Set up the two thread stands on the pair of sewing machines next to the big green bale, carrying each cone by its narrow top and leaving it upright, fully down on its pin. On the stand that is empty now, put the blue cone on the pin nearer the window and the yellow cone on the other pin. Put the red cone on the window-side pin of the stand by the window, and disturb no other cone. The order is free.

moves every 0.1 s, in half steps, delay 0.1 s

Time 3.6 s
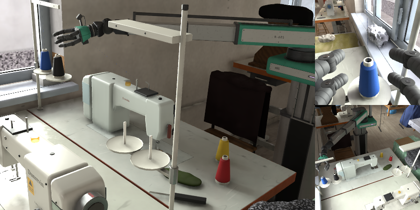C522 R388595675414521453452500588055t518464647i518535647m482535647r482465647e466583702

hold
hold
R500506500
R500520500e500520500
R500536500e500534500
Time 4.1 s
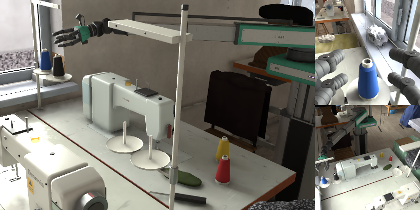C522 R388596675414521453452500588055t518464647i518535647m482535647r482465647e466583702

R500548500e500542500
R500552500e500544500
R500550500e500544500
R500540500e500542500
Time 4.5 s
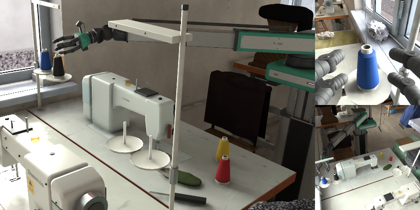C522 R388607675414522453452500588055t518464647i518535647m482535647r482465647e466594702

R500524500e501530501
hold
hold
hold
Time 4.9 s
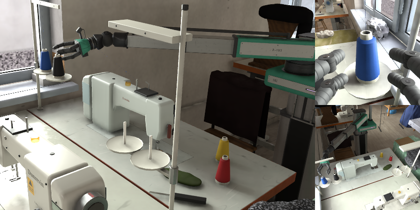C522 R388611675414521453452500588055t518464647i518535647m482535647r482465647e466598702

hold
R490500493
R478500486
R465502481
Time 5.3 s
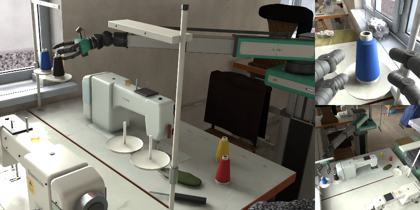C522 R387611674414521453452500588055t518464647i518535647m482535647r482465647e465598702

R458502477
R461500480
R469500486t500504500i500496500m500496500r500504500
R479500490i500495499m500495499r500505499
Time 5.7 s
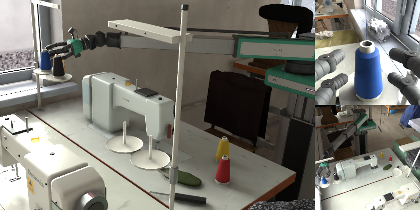C522 R379611670414521453452500588055t518464647i518535647m482535647r482465647e457598698

R486500491i500497500m500497500r500503500
Rt500504499i500494499m500494499r500506499
Rt500501500i500500501m500500501r500500501
Rt500504500i500497500m500497500r500503500
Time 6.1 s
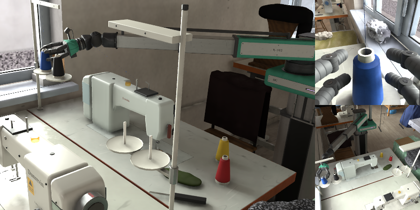C522 R376611668414521453452500588046t518469647i518531646m482531646r482469646e453598696

Rt500504500i500496500m500496500r500504500
Rt500505500i500495500m500495500r500505500
Rt500505500i500495500m500495500r500505500
Rt500505500i500495500m500495500r500505500
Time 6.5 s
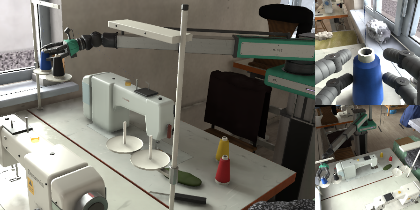C522 R376611668414521453452500588038t518473646i518527647m482527647r482473647e453598696

Rt500505500i500495500m500495500r500505500
Rt500505500i500495500m500499500r500500499
Rt500499500i500495500r500499500
Rt500501499i500498499m500497499r500503499
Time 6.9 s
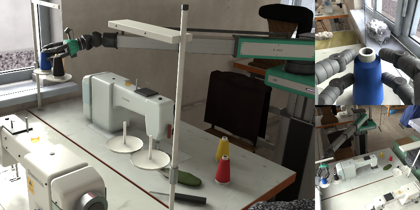C522 R376611668414521453452500588028t518478647i518522647m482525647r482476647e453598696

Rt500506498i500493497m500490497r500510498
Rt500512496i500488495m500484495r500516495
Rt500513496i500485495m500482494r500519494
Ri500485495
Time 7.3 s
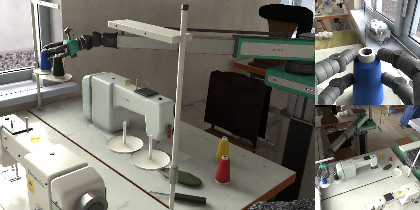C522 R376611668414521453452500588025t518479646i518520646m482524646r482477646e453598696

hold
Rm500482494
Ri500484494
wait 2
R499492499e500492500
R499476499e500476500
R500458500e500462500
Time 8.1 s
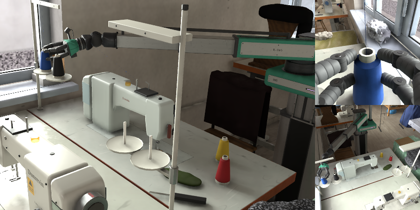C522 R376610668414521453452500588024t518480646i518520646m482523646r482477646e453597696

R501446501e501456501
R500444500e501456501
R500448500e501458501
R500450500e500458500
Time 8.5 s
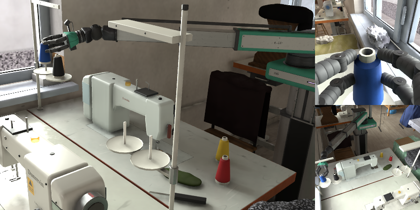C522 R376600668414520453452500588024t518480646i518520646m482523646r482477646e454588696

R500450500e500458500
R500456500e500458500
R500470500e499462499
hold
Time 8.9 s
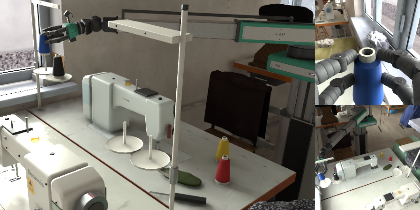C522 R376590668414520453452500588024t518480646i518520646m482523646r482477646e453578696

hold
R504502501
R517500509
R532498516
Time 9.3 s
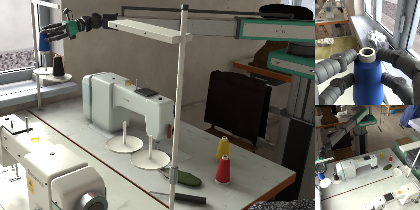C522 R376589668414521453452500588024t518480646i518520646m482523646r482477646e454576696

R551498518500498500500
R565500515
R579500501500498500500
R588500481500494500500
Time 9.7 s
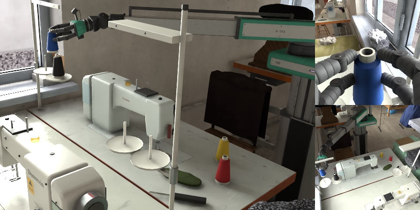C522 R386589671415521453451500587024t518480646i518520646m482523646r482477646e464576700

R588500459500492500500
R583500441500492500500
R574500427500492500500
R567500417500492500500
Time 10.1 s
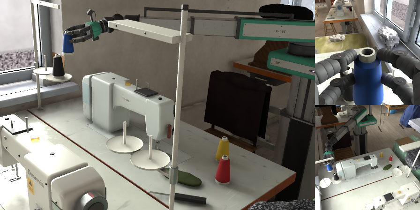C522 R408589661417521448447500585024t518480646i518520646m482523646r482477646e485576691

R559500412500490500500
R555500407500490500500
R551502406500492500500
R546500404500490500500
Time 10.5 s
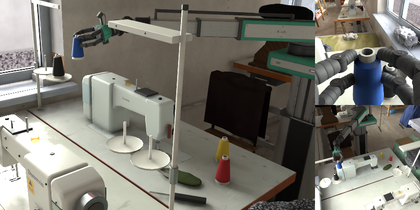C522 R420589643421521443442500581024t518480646i518520646m482523646r482477646e493576680

R545500403500490500500
R543500401500492500500
R541500401500492500500
R538500401500490500500
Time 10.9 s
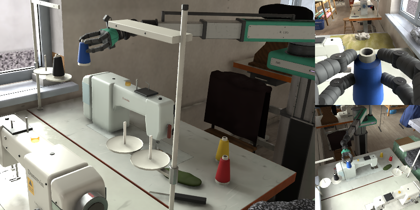C522 R430589621424521438437500577024t518480646i518520646m482523646r482477646e501576663

R536500400500490500500i500484495m500483495
R538500399500492500500
R538500399500492500500
R536500400500492500500
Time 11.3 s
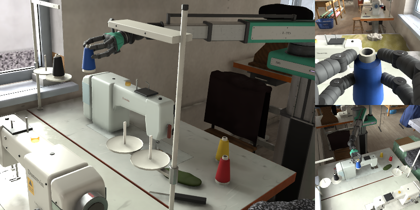C522 R439589599429522433432500573024t518480646i518520646m482524646r482477646e507576646

R536500400500492500500
R538500399500492500500
R538500401500494500500
R538500401500494500500
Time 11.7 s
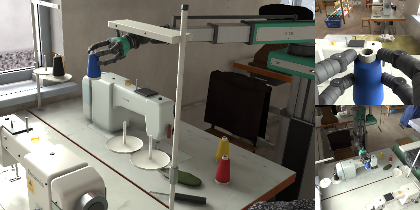C522 R447589576433522429427500569024t518480646i518520646m482523646r482477646e512576628

R539500400500492500500
R539500400500492500500
R541500401500494500500
R543500401500494500500
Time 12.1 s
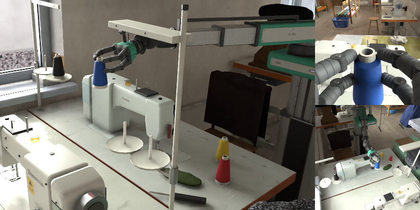C522 R456589554436522426424500565024t518480646i518520646m482523646r482477646e517576610

R543500401499494499500
R545500403499494499500
R546500404500494500500
R548500406500492500500
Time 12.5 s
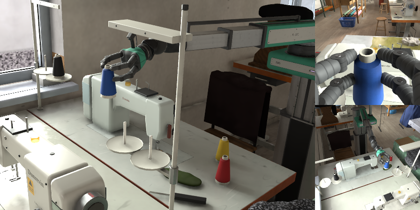C522 R467589529440522423421500561024t518480646i518520646m482523646r482477646e526576588

R543500416500494500500
R539500428500496500500
R533500442500496500500
R526500455500496500500
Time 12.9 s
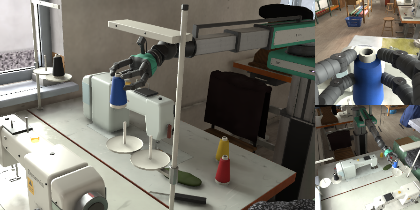C522 R477590511443522421419500558024t518480646i518520646m482523646r482477646e532576574

R517498469
R513498479500498500500
R507500490
hold
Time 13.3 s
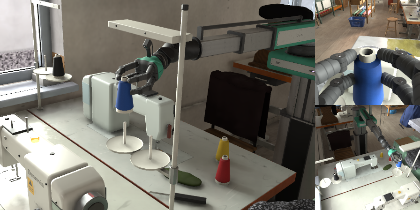C522 R480589505445522420418500557024t518480646i518520646m482523646r482477646e533576570

hold
hold
R500508500e500508500
R500520500e500522500
R500536500e500534500
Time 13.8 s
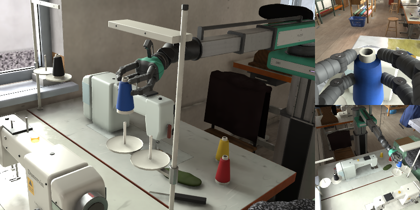C522 R480590504445523420418500557024t518480646i518520646m482523646r482477646e533576570

R500548500e500542500
R500558500e499544499
R500554500e500542497
R500548500e500542500
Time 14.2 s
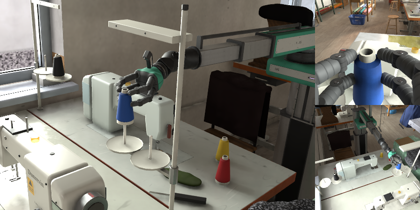C522 R480600504445524420418500557024t518480646i518520646m482523646r482477646e533585570

R501546501e500542500
R501548501e500542500
R500548500e500542500
R500546500e500542500
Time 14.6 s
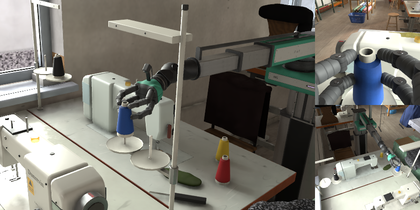C522 R480610505445524420418500557024t518480646i518520646m482523646r482477646e534595570

R500536500e501542501
R500522500e501528501
hold
hold
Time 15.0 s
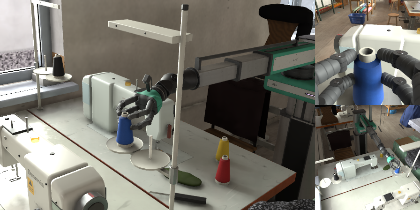C522 R481617505445522420418500557024t519480646i518520646m482524646r482477646e534604570

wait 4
Rt500510497i500485495m500485496r500516494
Rt500504499i500493498m500493499r500507498
Rt500499500i500501500m500501500r500499500
Rt500498500i500502500m500502500r500498500
Rt500497500i500503500m500503500r500497500
Rt500497500i500504500m500504500r500497500
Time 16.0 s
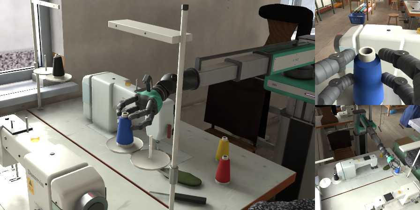C522 R481617505445522420418500557029t519477646i518522647m482526647r482475646e534604570

Rt500492500i500509500m500508500r500493500
Rm500506500
Ri500506500m500503500r500496500
Rt500498500
